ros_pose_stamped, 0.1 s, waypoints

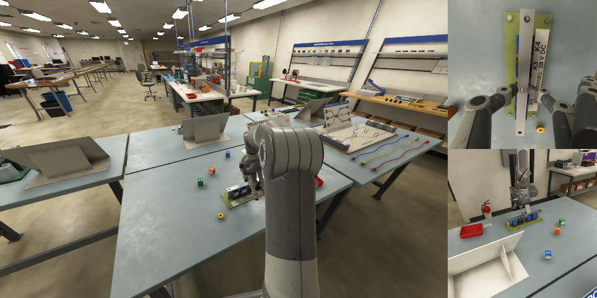R 609 -86 87, 0 0 -100, -96 -29 0, 16, tips 0 -20 175, 30 116 164, 0 19 178, -30 115 165. Base. Camera 29 143 696, 83 -13 -54, -15 -99 0
pose: {position: {x: 0.6091, y: -0.0862, z: 0.0874}, orientation: {x: 0.802, y: -0.597, z: -0.002, w: 0.000}}
gripper: {position: 0.0161}
thumb: {thumb_x: 0.0000, thumb_y: -0.0204, thumb_z: 0.1753}
index: {index_x: 0.0303, index_y: 0.1162, index_z: 0.1643}
middle: {middle_x: 0.0000, middle_y: 0.0190, middle_z: 0.1779}
ring: {ring_x: -0.0303, ring_y: 0.1155, ring_z: 0.1648}
base: {forward: 0.0000, left: 0.0000, turn_left: 0.000}

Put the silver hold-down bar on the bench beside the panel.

pose: {position: {x: 0.6092, y: -0.0862, z: 0.1022}, orientation: {x: 0.802, y: -0.597, z: -0.002, w: 0.000}}
gripper: {position: 0.0011}
thumb: {thumb_x: 0.0000, thumb_y: -0.0053, thumb_z: 0.1690}
index: {index_x: 0.0303, index_y: 0.1102, index_z: 0.1683}
middle: {middle_x: 0.0000, middle_y: -0.0076, middle_z: 0.1663}
ring: {ring_x: -0.0303, ring_y: 0.1105, ring_z: 0.1688}
base: {forward: -0.0004, left: 0.0000, turn_left: 0.000}
